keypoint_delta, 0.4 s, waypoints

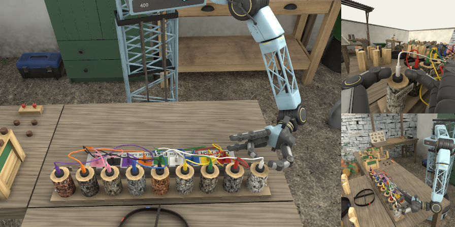R 299 804 614, -60 0 -80, -80 0 60, 30, tips 0 -28 158, 30 122 160, 0 26 160, -30 125 157. Camera 1751, -1 69 73, 100 1 0

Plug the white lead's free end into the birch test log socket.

R550455567497499504504499498t500500501i500503497m500501499r500501500
